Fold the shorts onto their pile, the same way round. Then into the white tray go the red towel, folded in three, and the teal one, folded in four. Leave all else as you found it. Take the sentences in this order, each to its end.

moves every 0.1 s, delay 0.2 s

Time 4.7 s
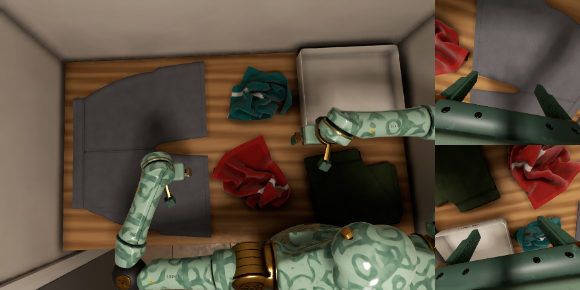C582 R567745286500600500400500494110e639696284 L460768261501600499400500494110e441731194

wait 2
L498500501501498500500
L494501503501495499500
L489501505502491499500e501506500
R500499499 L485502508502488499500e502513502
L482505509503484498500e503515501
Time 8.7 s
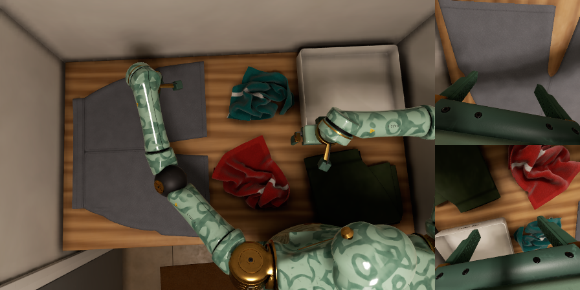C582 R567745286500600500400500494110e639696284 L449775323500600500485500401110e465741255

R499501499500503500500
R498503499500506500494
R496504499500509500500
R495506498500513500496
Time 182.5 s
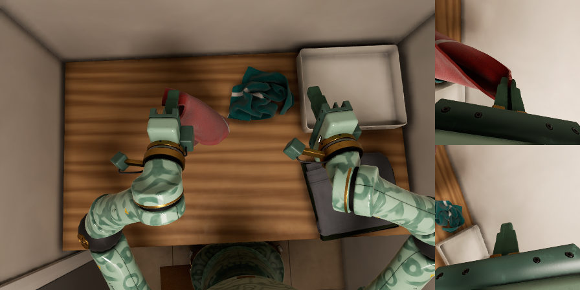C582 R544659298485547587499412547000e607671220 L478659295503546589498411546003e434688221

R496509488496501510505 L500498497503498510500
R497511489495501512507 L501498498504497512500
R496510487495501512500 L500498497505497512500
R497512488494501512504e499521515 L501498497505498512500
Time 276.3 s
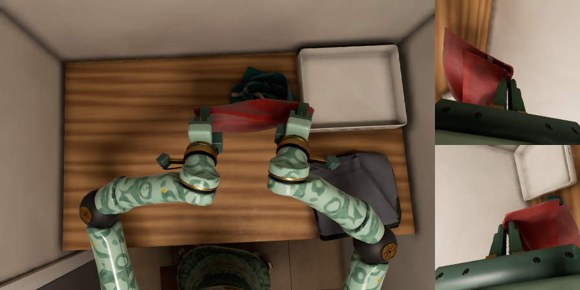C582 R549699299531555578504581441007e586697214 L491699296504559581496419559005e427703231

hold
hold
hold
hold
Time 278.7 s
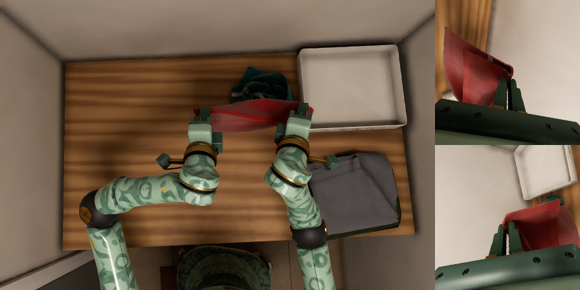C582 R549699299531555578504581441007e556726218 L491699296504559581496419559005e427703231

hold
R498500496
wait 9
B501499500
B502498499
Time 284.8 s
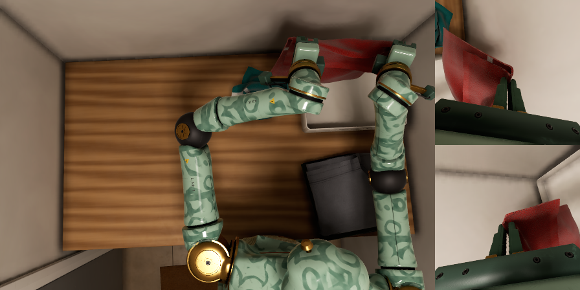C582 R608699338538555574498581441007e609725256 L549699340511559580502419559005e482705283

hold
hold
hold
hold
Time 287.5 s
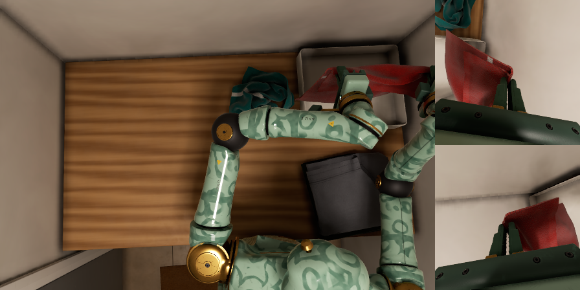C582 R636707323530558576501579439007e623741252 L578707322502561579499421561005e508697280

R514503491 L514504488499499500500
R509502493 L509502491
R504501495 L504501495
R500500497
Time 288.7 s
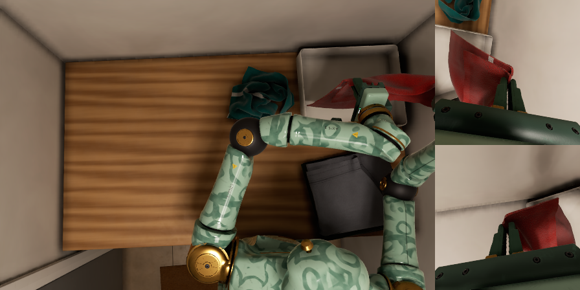C582 R644709319529558576502579439007e626744251 L586709317501562579497421562005e515695278

hold
hold
hold
L499499498
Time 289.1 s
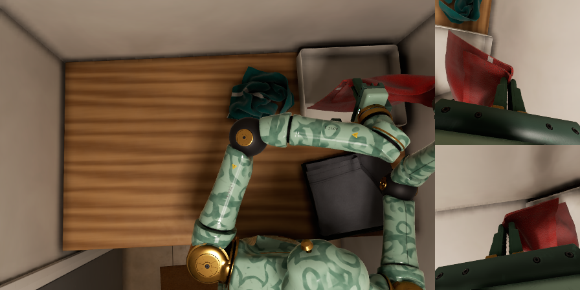C582 R644709319528558576503579439007e626744251 L586709317501562579498421562005e515695278

hold
hold
hold
hold
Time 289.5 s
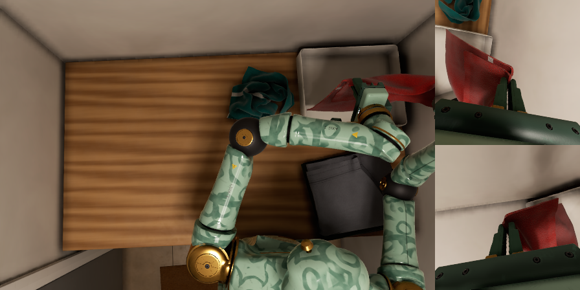C582 R644709319528558576503579439007e626744251 L586709317501562579497421562005e515695278

hold
hold
hold
hold
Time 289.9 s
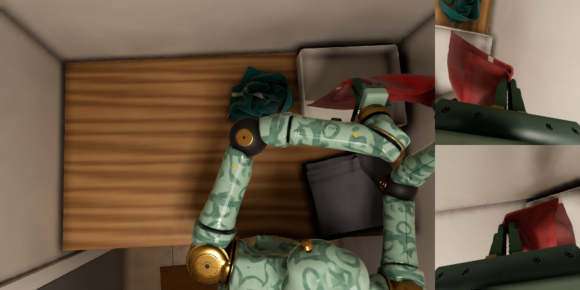C582 R644709319528558576503579439007e626744251 L586709317501562579497421562005e515695278

hold
hold
hold
hold
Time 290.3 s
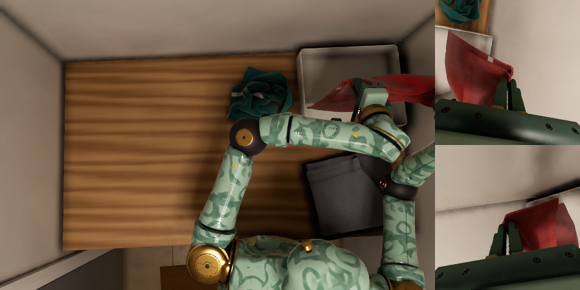C582 R644709319528558576503579439007e626744251 L586709317501562579497421562005e515695278

hold
hold
hold
hold
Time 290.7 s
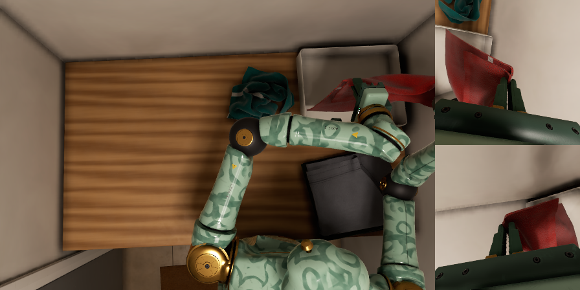C582 R644709319528558576503579439007e626744251 L586709317501562579497421562005e515695278

hold
hold
hold
hold
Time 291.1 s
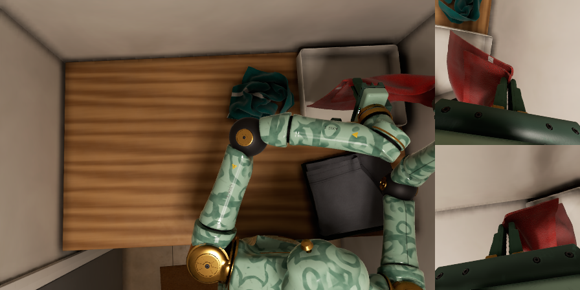C582 R644709319528558576503579439007e626744251 L586709317501562579497421562005e515695278

hold
hold
hold
hold
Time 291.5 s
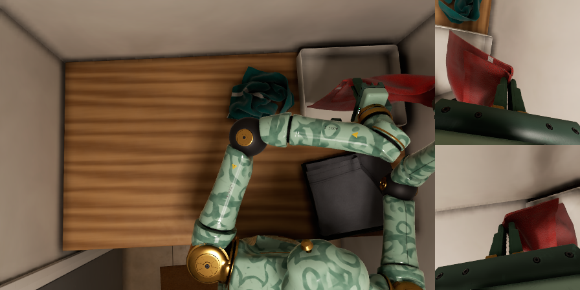C582 R644709319528558576503579439007e626744251 L586709317501562579497421562005e515695278

hold
hold
R500503497 L500501497
R501508496500501500500 L501503496
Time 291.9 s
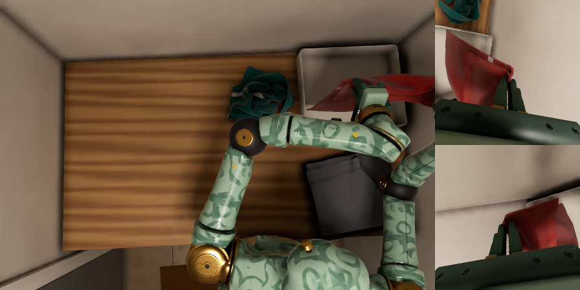C582 R644709319528558576503579439007e626744251 L586709317501562579497421562005e515695278

R502514496 L503507495
R503518496500501499500e515516490 L503510496
R503523496500502498500e517519487 L502514496
R502526497 L502518497
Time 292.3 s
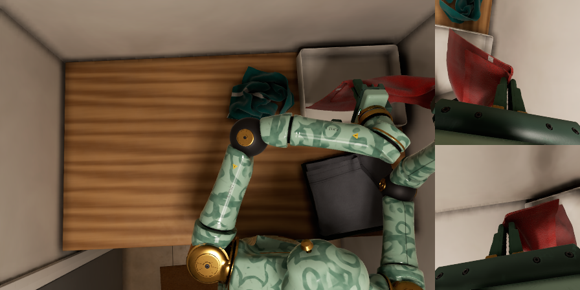C582 R644713319529558576502579439007e628748248 L587711316501562579497421562005e516696278

R500526499 L500523498
R499526501 L499525501e503523505
R499523506499500500500 L498524506499499500500e501525505
R499519512498500500500 L498520512498499500500
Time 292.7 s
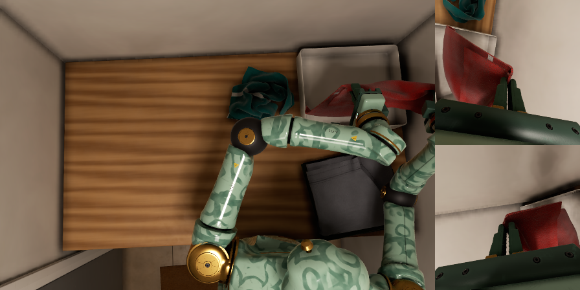C582 R645724318531558575503579439007e632757242 L588719316501562579498421562005e515702279

R499517517497500500500 L498518517498500500500
R498516520497500500500 L498516520498500500500
R498516520 L498516520498500500500
R498516520498500500500 L498516520498500500500
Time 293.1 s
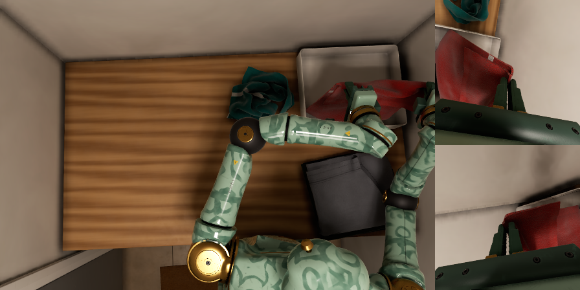C582 R645732325531560573503577436007e634757242 L587728322500564577497423564005e515709281

R498516519498500500500 L498516519498501500500
R498516519498500500500 L497517519
R498516518498500500500 L497517518498500499500
R498516518498500500500 L498518518497500499500
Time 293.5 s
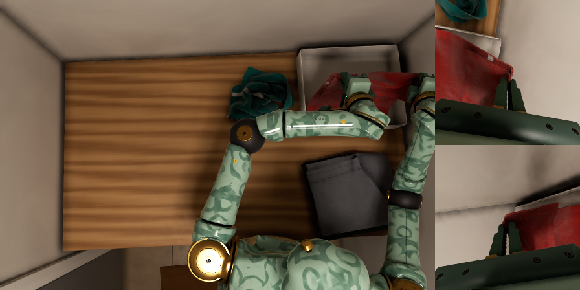C582 R645739333531563571503575434007e635755242 L587734331500566575498425566005e515713281

R498517518498500500500 L498517518
R498517518498500500500 L498517518498500500500
R498516518498499500500 L498517517497500500500
R498517518498499500500 L498517517497500500500
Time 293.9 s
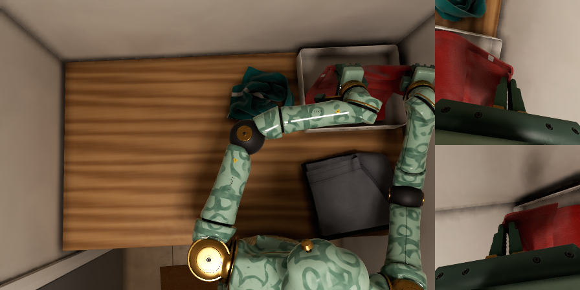C582 R644746341532565569502572431007e635753244 L587741339500569573497427569005e516717281

R498517518497500500500 L498518517498500499500
R497517517497500500500 L498518517498500499500
R497515516498500500500 L497516516498500500500
R497514513499500500500 L498514513498501500500
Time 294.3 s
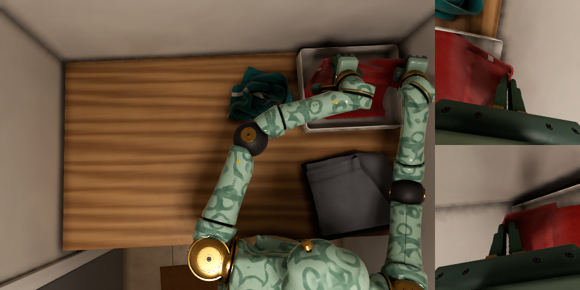C582 R644754350531568567503569428007e633748247 L586749348500572570497430572005e518720280

R498510509499500500500 L498511508498500500500
R498506505 L498507504
L498503500
R499500498 L498501498
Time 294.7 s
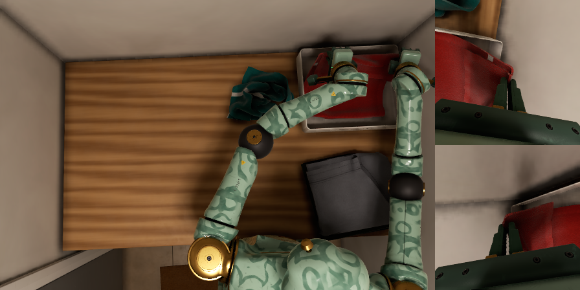C582 R644760357532569565503567426007e630742250 L586755354500574567497433574005e522721279

R499500497
hold
R499500496499500500500
hold
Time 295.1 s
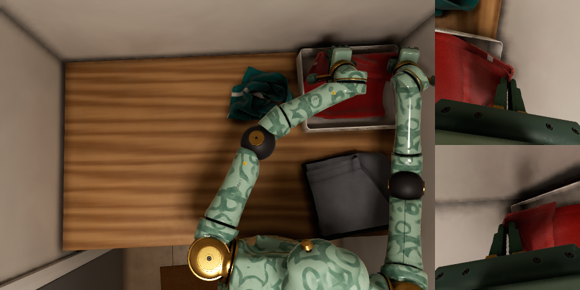C582 R644761358532569565503567426007e630741251 L586756355500574567497433574005e523721278

R499499497
hold
hold
hold
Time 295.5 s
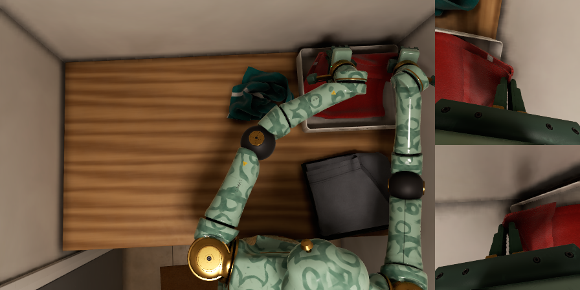C582 R644761357532570564503567426007e629741251 L586756355500574567497433574005e523721278

hold
hold
hold
R499500503503500500500 L498500503502500500500
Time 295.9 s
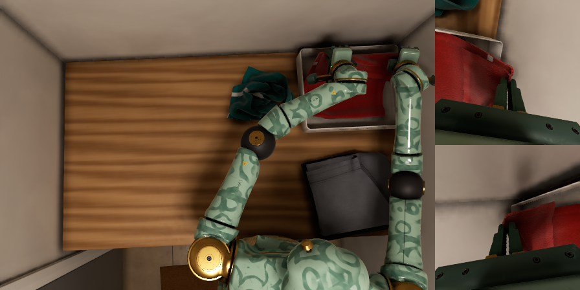C582 R644761358532570564503567426007e629741251 L586756355500574567497433574005e523721278

R498500509506500500500 L497500509505500500500
R498500514510500500500 L497500515510501500500
R498499516514500500500 L496500517513501501500
R498499513515500501500 L495500514515500501500
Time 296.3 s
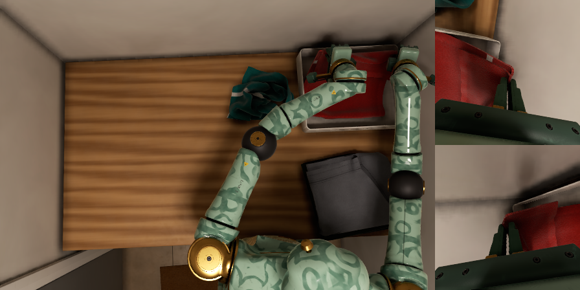C582 R644761360532567567503570428007e629740251 L586756358500572570497430572005e524721278

R499499505513500501500 L496499505513500500500
R498500490502500500500 L497500489503500500500
R497502475491500499500 L497502475491500499500
R497502467486500499500 L498502467485500499500e497496502
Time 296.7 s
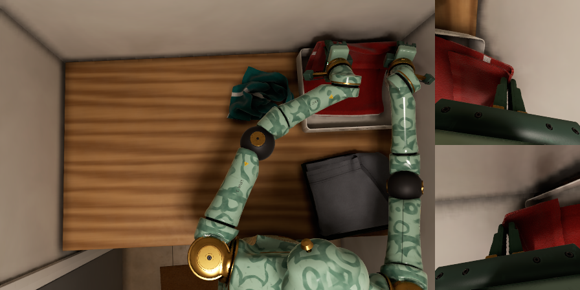C582 R643761366531554578502582443007e629743250 L585757364500557582498418557005e522724278

R499503466485500499500 L498503466485500499500e498496502
R500507469486499500500 L500507468486500500500
R500512473487499500500 L500513472487500500500
R500518476488500500500 L500519475488499500500
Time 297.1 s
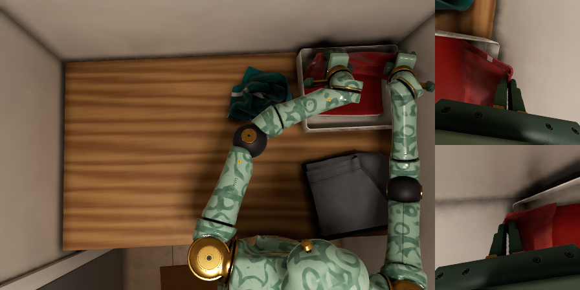C582 R643762354532567567503570429007e632749247 L585758352501571571497429571005e517724280

R500522478489500499500 L500523477489499499500
R500525480490500499500 L500525479489500499500
R500524484491500500500 L500524482491500500500
R499520488492500500500 L500520487493500500500
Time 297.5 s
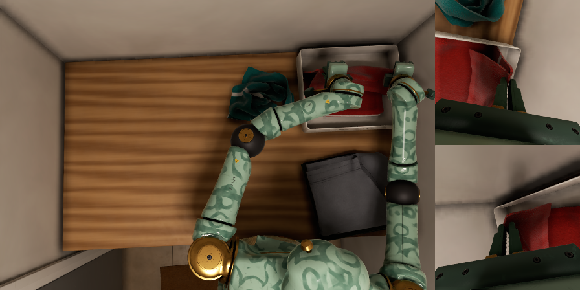C582 R643769346532576557504559420007e632752245 L585765344501580560496440580005e517726280

R499514491495500500500 L499515491495500500500
R499507494 L499507494
R500502497499501500500 L499502496499500500500
R500499498
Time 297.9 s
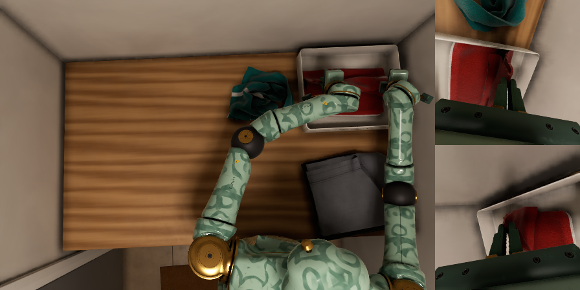C582 R643777341532581549504551414007e631754244 L585773339501586551496449586005e517730280

hold
hold
hold
hold
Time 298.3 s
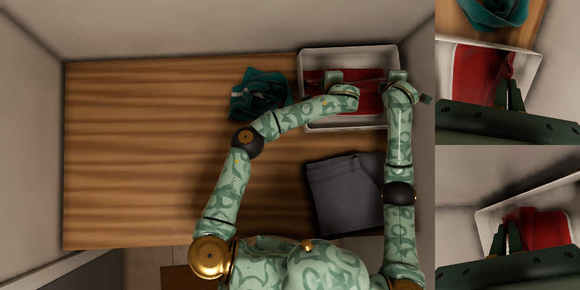C582 R643778341532581548503550413007e631754244 L585774338501586550496450586005e517731279

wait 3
R500496500501500500500 L499496501501500500500
R500492503503500500500 L499493504503500500500
R500488507506500500500 L499488508505500500500
R500484511507500500500 L499484512507500500500
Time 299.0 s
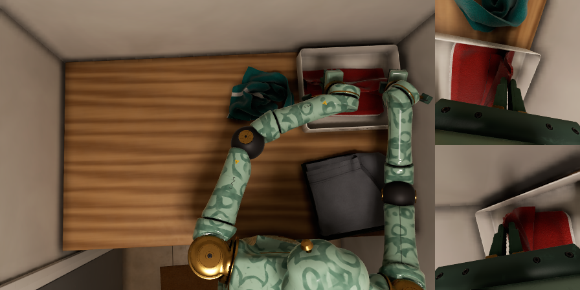C582 R643777342532581549503551414007e631754245 L585773339501586551496449586005e517730279

R500481514509500500500 L500480515508500500500
R500480517510500501500 L500479517510500500500
R500481518510500501500 L499480519511500501500
R499480519511500500500 L498480520511500501500
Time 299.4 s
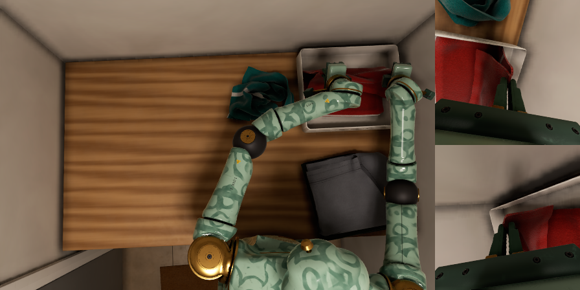C582 R644770349532574559503562421007e631750246 L586765347501579561496439579005e519727279

R498480522513500500500 L497480523513500501500
R498479525514500500500 L497480526515500500500
R498481524515500501500 L497481525515501500500
R498485520514499501500 L497485520514501501500
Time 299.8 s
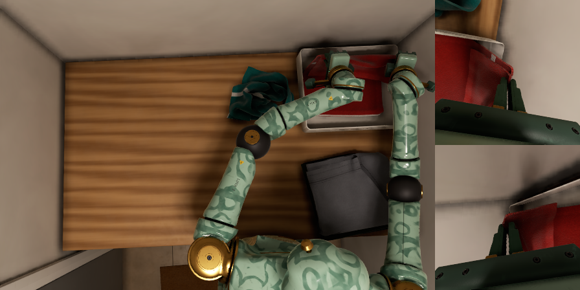C582 R643763358532565569502572431007e631746248 L585758356500569572497428569005e520724279

R498495510 L498494510
R499505501501500500500 L499505501501500500500
R499516495497500500500 L498516495496499499500
R499522492495500499500 L498523492495500499500
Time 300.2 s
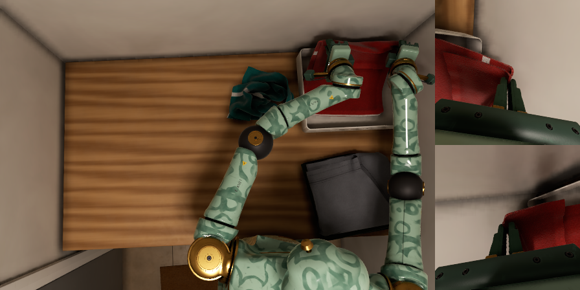C582 R643759366531555578502581442007e630742250 L585754364500558582498418558005e522723279

R499522491495500500500 L499523492495500500500
R499516492496500500500 L498517493496500500500
R499509494 L498509493
R499503495
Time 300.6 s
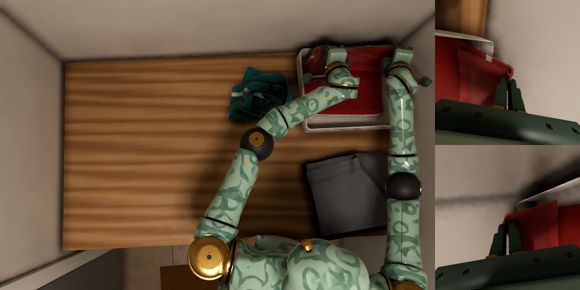C582 R643767364531559574502578437007e629743250 L585762362500563577497423563005e523726278

hold
hold
hold
hold
hold
